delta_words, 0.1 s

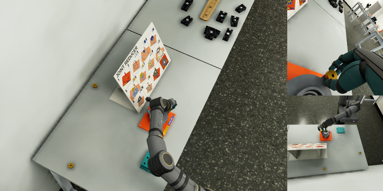R 201 1519 810, 1 100 1, 77 -1 63, 17, tips 11 25 104, 19 54 105, 2 55 105. Base. Camera 1598, 4 86 51, 100 -4 0

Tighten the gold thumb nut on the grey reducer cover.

R right 3 down 1 near 3 tipnear 1 open 1t500499500i500501500m500501500
